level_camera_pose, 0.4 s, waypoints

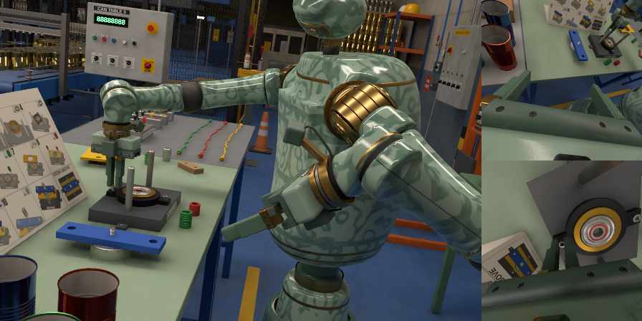R -265 405 1189, 2 100 1, 97 -2 -22, 11. L 50 254 674, -67 59 45, 47 -14 87, 110. Base. Camera 470, 3 25 97, 99 -13 0
R434601547502600501597498478011 L513564418433559545547486587110 B500500500

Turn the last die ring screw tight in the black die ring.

R433601547502600501563500423008 L512564418
